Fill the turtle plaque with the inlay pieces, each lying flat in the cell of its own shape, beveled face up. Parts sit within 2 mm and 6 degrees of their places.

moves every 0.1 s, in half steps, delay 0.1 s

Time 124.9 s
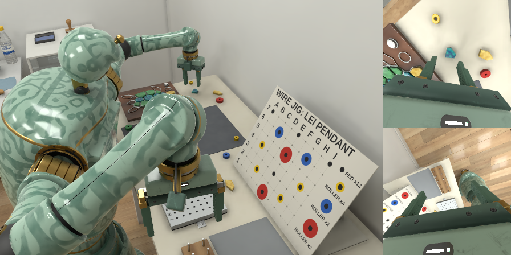C534 R489627363500600501403500478110e432606334 L491692621499600500593501463050e421639604

L502508504501498498500
hold
hold
L500500500
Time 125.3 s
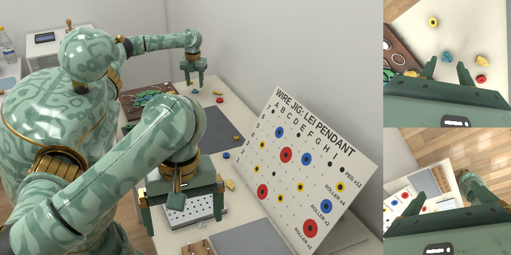C534 R489627363500600501403500478110e432606334 L492695622500600500594500467050e422639604

hold
hold
hold
L500506500500500500491
L501512498500502500500
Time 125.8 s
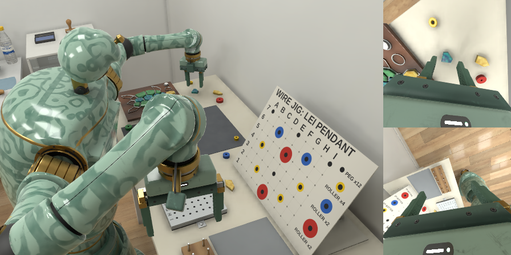C534 R489627363500600501403500478110e432606334 L493695622500600500594500466049e422639604

L501516498
L501518498
L500518500
L500516500
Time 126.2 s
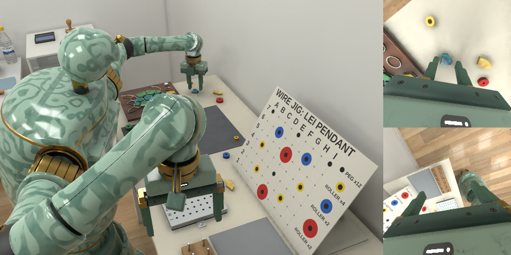C534 R489627363500600501403500478110e432606334 L493699622500600500594500466041e423639604

L500510500
L500506500
hold
L500500500500500500479
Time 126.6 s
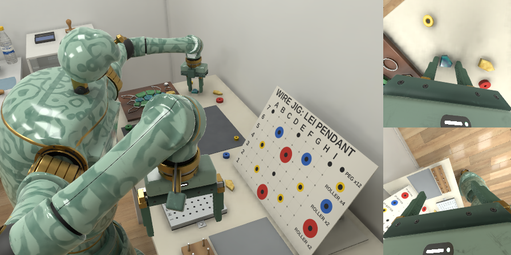C534 R489627363500600501403500478110e432606334 L493701622500600500594500466041e423639604

hold
hold
hold
L498496499
L498488499
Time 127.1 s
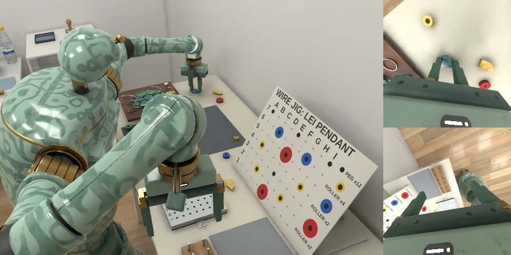C534 R489627363500600501403500478110e432606334 L493701622500600500594500466028e423639604

L497476501
L493460501
L484452496500502500500
L464456486499502497500
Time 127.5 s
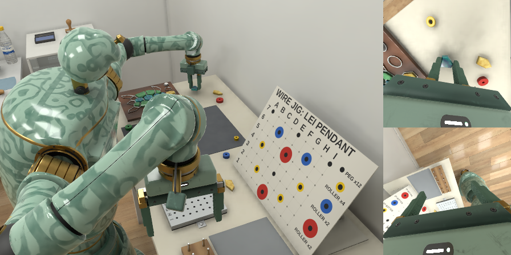C534 R489627363500600501403500478110e432606334 L493697622500600500594500466028e422639604

L442466481499502497500
L416482473498504496500
L400494466497506498500
L388500462495506497500
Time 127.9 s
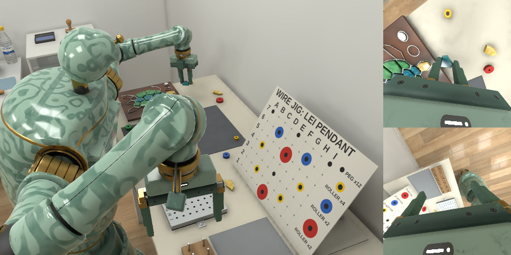C534 R489627363500600501403500478110e432606334 L481689618503600500593497463028e409646603

L386502463495506497500
L384502462498506496500
L385500460498506496500
L385502460495506497500
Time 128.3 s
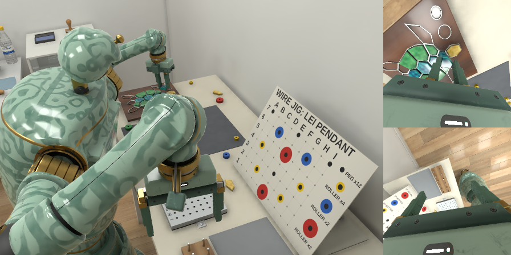C534 R489627363500600501403500478110e432606334 L456689610507600498591493459028e385655593

L388504462495506497500
L401506467497504498500e427526422
L419508472497504498500e444524429
L445510480
